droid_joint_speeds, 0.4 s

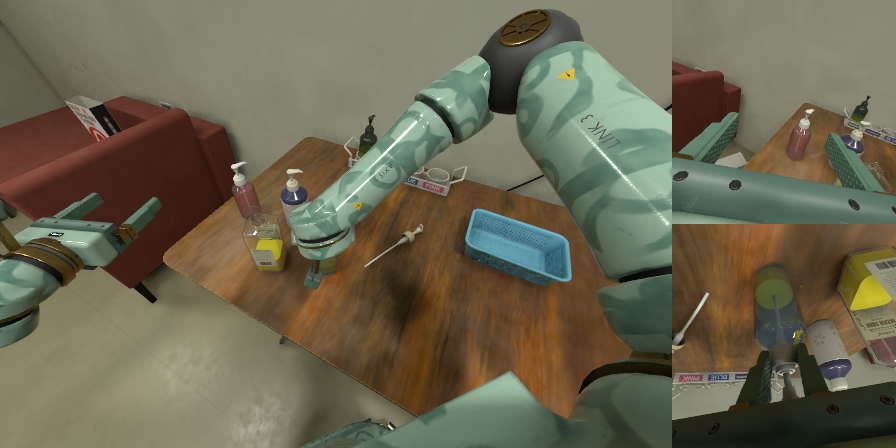R joints 118 18 -129 119 -152 87 104, 505 -122 135, 58 -18 -79, 30 95 0, 29. L joints 73 67 -81 121 -9 -34 -78, 592 218 260, 90 -42 -13, -42 -91 -2, 100. Torso joints 273. Base. Head -20 48. Camera 167 -27 556, 63 -23 -74, -34 -94 0

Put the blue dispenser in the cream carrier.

[0.08, 0.04, 0.03, 0.05, 0.06, 0.01, -0.06, 0.79, 0.00, 0.00, 0.00, 0.01, 0.00, 0.00, 0.00, 0.09, 0.000, 0.000, 0.000, 0.000, 0.00, 0.00]
